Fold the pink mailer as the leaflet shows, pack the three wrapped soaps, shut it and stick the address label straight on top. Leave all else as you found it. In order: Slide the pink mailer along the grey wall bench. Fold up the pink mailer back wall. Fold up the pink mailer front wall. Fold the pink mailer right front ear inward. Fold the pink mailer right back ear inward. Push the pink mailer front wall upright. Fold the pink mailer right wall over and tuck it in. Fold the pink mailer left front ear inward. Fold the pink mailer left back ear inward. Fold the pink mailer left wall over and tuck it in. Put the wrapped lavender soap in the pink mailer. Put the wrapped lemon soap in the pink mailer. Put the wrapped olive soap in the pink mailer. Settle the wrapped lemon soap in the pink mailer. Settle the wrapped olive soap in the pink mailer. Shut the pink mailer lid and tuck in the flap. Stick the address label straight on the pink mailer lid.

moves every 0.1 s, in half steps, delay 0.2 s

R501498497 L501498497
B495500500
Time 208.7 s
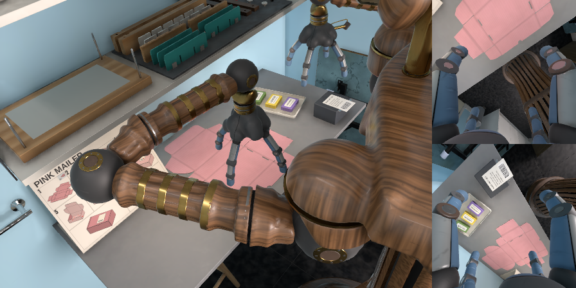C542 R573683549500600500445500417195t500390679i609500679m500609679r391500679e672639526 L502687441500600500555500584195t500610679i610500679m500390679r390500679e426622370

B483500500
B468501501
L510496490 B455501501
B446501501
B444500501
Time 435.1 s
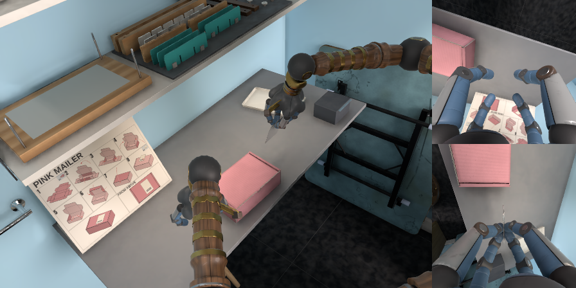C542 R528709502477594525506476597002t500489679i512500679m501511679r490500679e643660514 L459719412479595523528528408068t500543679i544500679m500456679r456500679e489665293

R438498455e426498475
R437498453e427496472
R439498452e429490471
R441500453m500487492r514500492
R440500454
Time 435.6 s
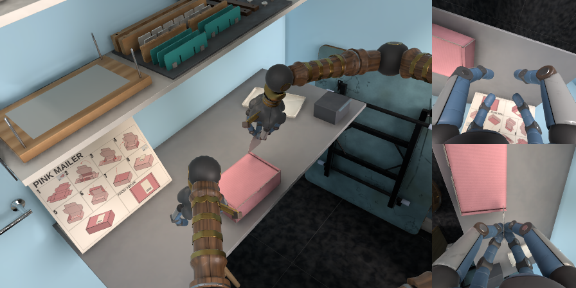C542 R510709489478594525506476597002t500489679i512500679m501511679r490500679e623658508 L459719412479595523528528408068t500543679i544500679m500456679r456500679e489665293

R440498454m500488493r513500493
R440498454m500487492e435488461
R444498458t500509494i489500494m500486491r515500491
R466498473t500508495i491500495m500487492r514500492
R492498491t500509495i489500494m500486491r515500491
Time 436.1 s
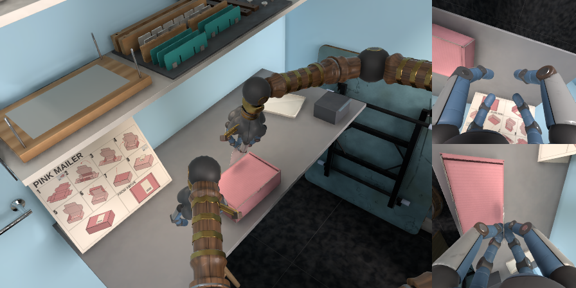C542 R493710477478594525506476597002t500489679i512500679m501511679r490500680e605656498 L459719412479595523528528408068t500543679i544500679m500456679r456500679e489665293

Rt500508496i491500495m500487493r513500493
Rm500488493
hold
hold
R503498501
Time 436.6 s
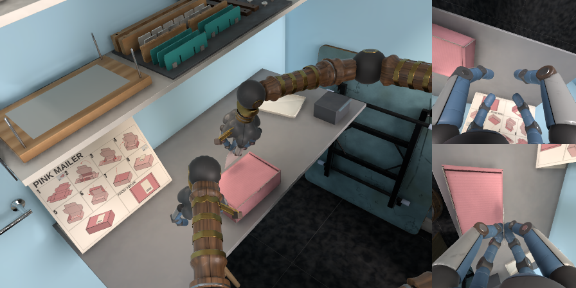C542 R491709476477594525506476597002t500489679i512500679m501511679r490500680e604656497 L459719412479595523528528408068t500543679i544500679m500456679r456500679e489665293

R504498503
hold
hold
Ri492500496
hold
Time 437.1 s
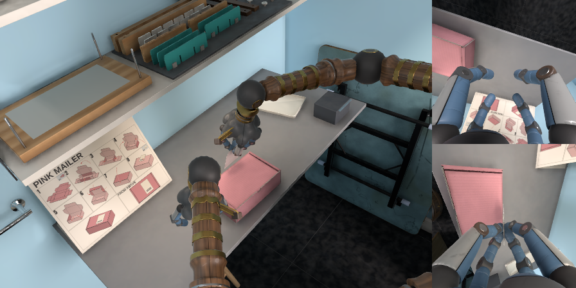C542 R491709476477594525506476597002t500489679i512500679m501511679r490500680e604656497 L459719412479595523528528408068t500543679i544500679m500456679r456500679e489665293

R506508499
R511526499
R515534494
R518528487
R521520484
R520516482e508510502
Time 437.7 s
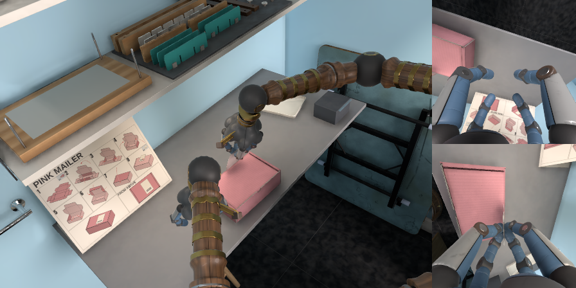C542 R493715475477594525506476597002t500489679i512500679m501511679r490500680e606660497 L459719412479595523528528408068t500543679i544500679m500456679r456500679e489665293

R523520480i491500495e504512500
R526528474e506520499
R528536473e508526498
R529540474e510528497
R527540478m500487493e509528495
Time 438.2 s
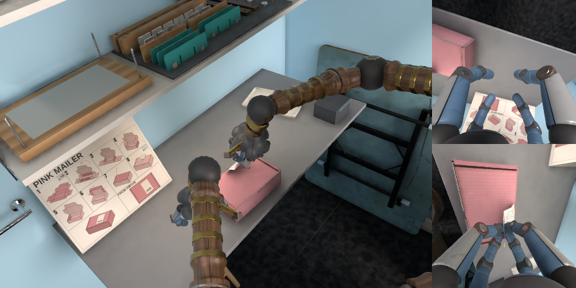C542 R499722469477594525506476597002t500489679i512500679m501511679r490500680e609665498 L459719412479595523528528408068t500543679i544500679m500456679r456500679e489665293

R521540481e506526494
R514528488
hold
R503500498
hold
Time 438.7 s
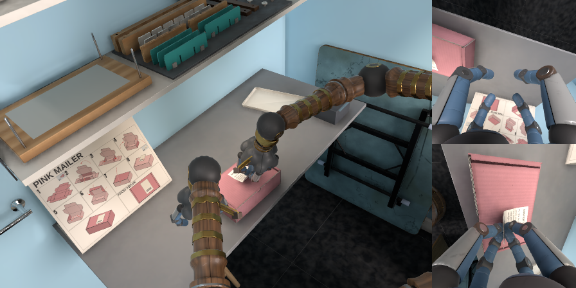C542 R503732464477594525506475597002t500489679i512500679m501511679r490500680e611670497 L459719412479595523528528408068t500543679i544500679m500456679r456500679e489665293

hold
R501502497500502500500
R502504495500504500500
R502506495500506500500m500487492
R501506497500506500500
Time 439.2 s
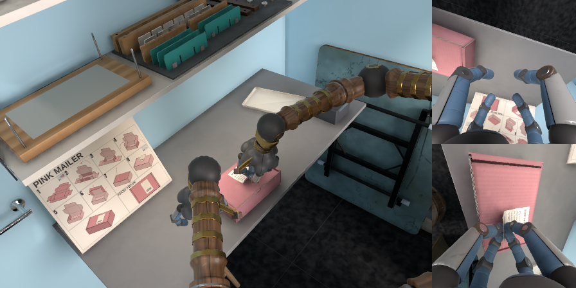C542 R503732464478594525507476597002t500489679i512500679m501511679r490500680e610671497 L459719412479595523528528408068t500543679i544500679m500456679r456500679e489665293

Ri488500493
hold
hold
hold
R501500502488500491500
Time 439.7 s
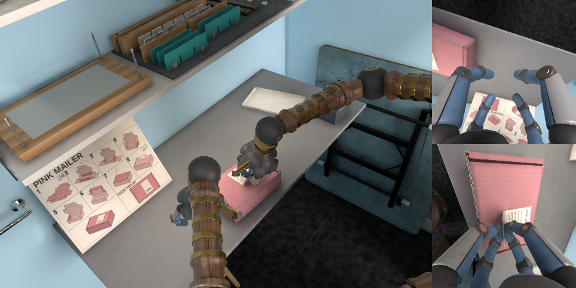C542 R503733463478594526510476596002t500489679i512500679m501511679r490500680e610671496 L459719412479595523528528408068t500543679i544500679m500456679r456500679e489665293

R500504504476500481500
R497506506473500476500e475494484
R497506506473500476500i488500493m500486492r513500492
R497508506472500475500t500509495i486500492m500485491r515500491
R497510506472500475500t500510494i485500491m498485491r516500490
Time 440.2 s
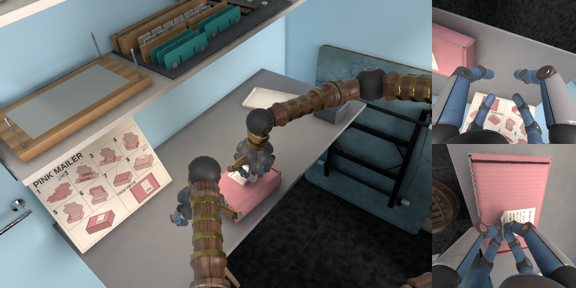C542 R503734464492599511507490599002t500489679i512500679m502511679r490500680e605670493 L459719412479595523528528408068t500543679i544500679m500456679r456500679e489665293

R497512506470500475500t500511494i484500491r517500490
R500514504473500476500
R503516501482500485500
R505518497
R509518495
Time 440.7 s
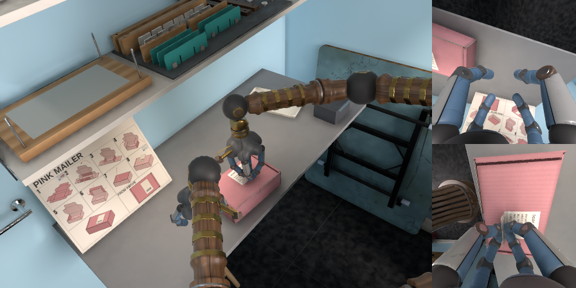C542 R501733465513598485508514599002t500490679i512500679m502511679r490501679e596668486 L459719412479595523528528408068t500543679i544500679m500456679r456500679e489665293

hold
hold
Rt500508495i488500493m499488493r513500492
R510516494t500503499i496500498m500496498r504500498
R509516492t500499500i501500500m500501500r499500500
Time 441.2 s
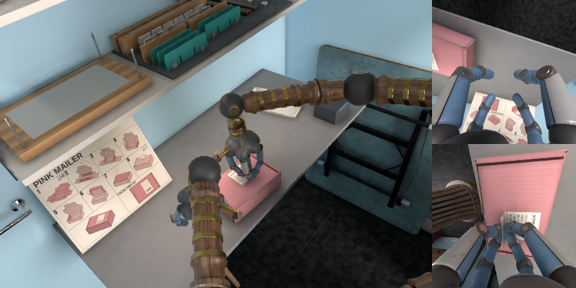C542 R501734466513598484508515599002t500490679i512500679m502511679r490501679e596668486 L459719412479595523528528408068t500543679i544500679m500456679r456500679e489665293

R509514492t500498500i501500500e495500496
R510512494t500497500i501499499m498501499r496499500
R509510495t500496500i501499499m498502499r495499500
R509506492
R509504492t500491501i506499499m496508500r490500501
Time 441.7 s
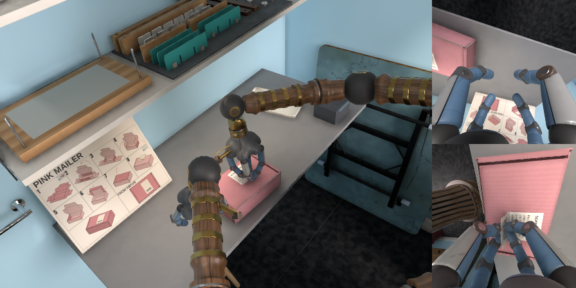C542 R502734465513598484508515599006t500489678i516501679m504514679r489501678e597668487 L459719412479595523528528408068t500543679i544500679m500456679r456500679e489665293

R509502495t500494501i504498499m496505500r494500501
R507500496t500488503i508499500m498508501r489501502
R507496496i503500500m499504501r491502502
R506496494t500488502i506501501m500508501r492500501
Ri504501501m500505501r496500500
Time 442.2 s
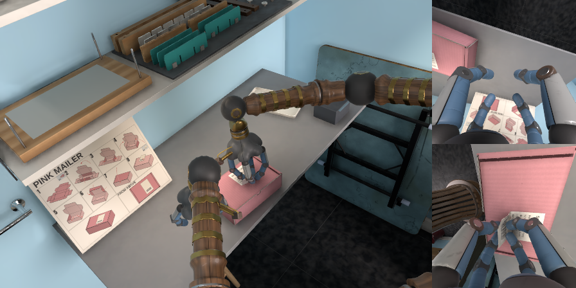C542 R503735463514598484508515599025t500477679i522499678m500522678r480500679e598669487 L459719412479595523528528408068t500543679i544500679m500456679r456500679e489665293

R505498497t500491499i508501501m500508500r494500500
R507498496t500494499m501507501r496500500
Rt500493499i512501502m501509501r494500500
R506500499t500494499i514501502m501510501r494500500
R507500496t500494500i515501502m500511501r495500500
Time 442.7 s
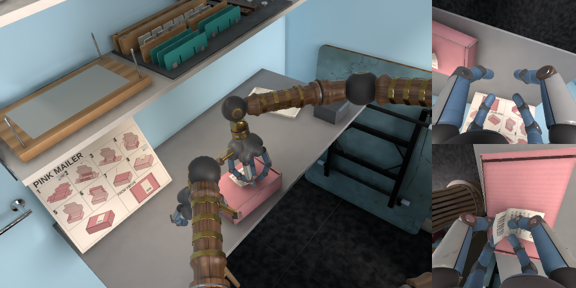C542 R504734462514598484508515599042t500466679i526499677m500528678r472500679e598669488 L459719412479595523528528408068t500543679i544500679m500456679r456500679e489665293

R507500496m500508501r494500500
R506498499t500501501i504500501m500503501
R506498499t500500501i504500501m500503501r494500501
R505498497
R505498497t500497500i505499501m499505500r495500500
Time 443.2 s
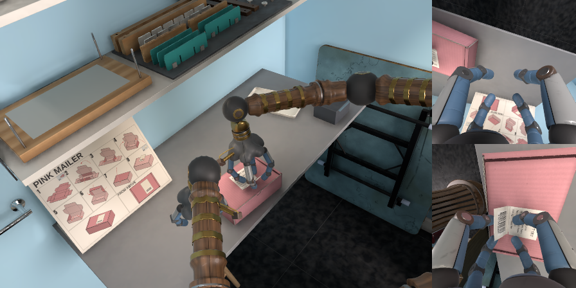C542 R504734462514598484508515599056t500462679i539501679m500538679r464500679e599670488 L459719412479595523528528408068t500543679i544500679m500456679r456500679e489665293

R507498496i505499501m499505500
Rm500503500
R505498497t500497500i506499500m500502500r496500500
R505498497
Ri505500500
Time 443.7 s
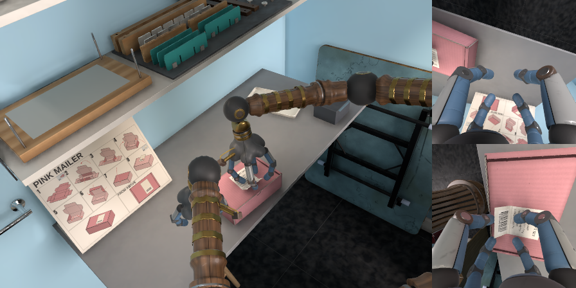C542 R505734461514598484508515599065t500458679i544500679m500543679r459500679e599670488 L459719412479595523528528408068t500543679i544500679m500456679r456500679e489665293

hold
Ri501500500
hold
Ri499500500
hold
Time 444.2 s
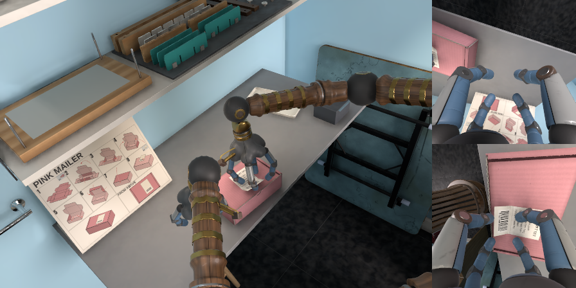C542 R505734461514598484508515599067t500457679i547500679m500544679r456500679e599670488 L459719412479595523528528408068t500543679i544500679m500456679r456500679e489665293

R504498500501502502500i498500501
R503492498504504503500i498500500
R502486499506508503500i498500500
R499482498507510505500
R499482498507510508500t500501500m500499500
R496488500508506507500i498500500r501500500
R491494500509502508500
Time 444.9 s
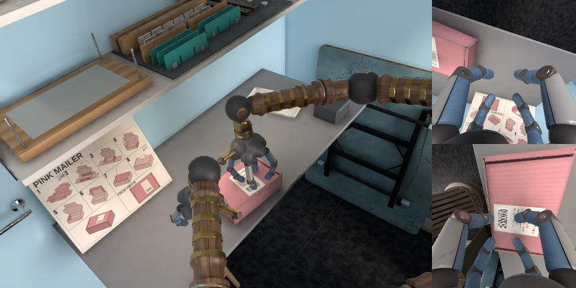C542 R505731460510599488514511598067t500457679i545500679m500544679r456500679e601670490 L459719412479595523528528408068t500543679i544500679m500456679r456500679e489665293

R487498501511500508500
R487500501511500508500
R493504499508498507500
R500510500505498504500
R503514501505500504500e499502498
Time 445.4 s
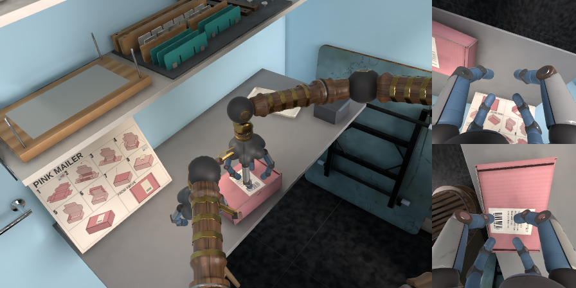C542 R501731461503600497515502599066t500458679i543500679m500543679r457500679e600669489 L459719412479595523528528408068t500543679i544500679m500456679r456500679e489665293

R503514501e499502498
R503518501e500506496
R503520501
R503512501
hold
